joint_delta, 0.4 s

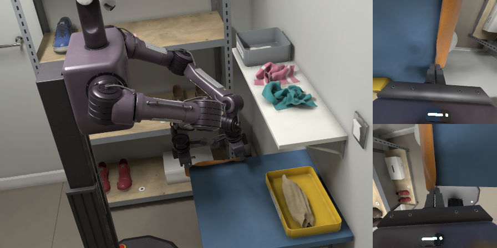R joints 75 2 -127 98 -38 -24 -2, 299 79 34, 7 26 -96, 2 -97 -25, 2. L joints 60 15 -91 65 -64 -38 135, 531 80 35, 24 14 -96, -4 99 13, 3. Torso joints 858. Base. Camera 240 -1318 1207, 4 82 -57, 99 -12 -9

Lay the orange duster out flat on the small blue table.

R490584496547521476439498 L493427504434499492503503 B500500500
